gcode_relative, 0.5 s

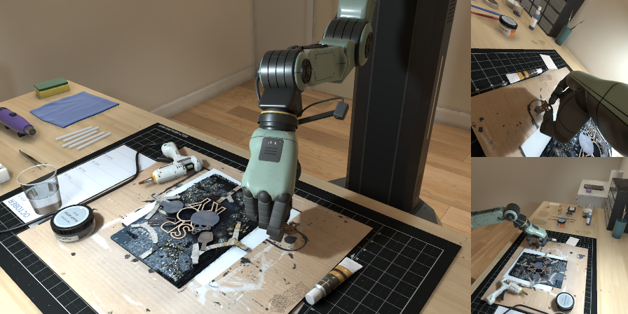R 747 187 30, 2 0 -100, 91 41 2, 9, tips 22 36 129, 24 74 131, 8 54 78, -13 50 69. Camera 1190 528 506, -62 -60 -51, -67 74 -6

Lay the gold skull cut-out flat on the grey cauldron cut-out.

G91 G1 X37.7 Y-92.4 Z8.9 A-2.1 B-0.5 C0.0 S0.0
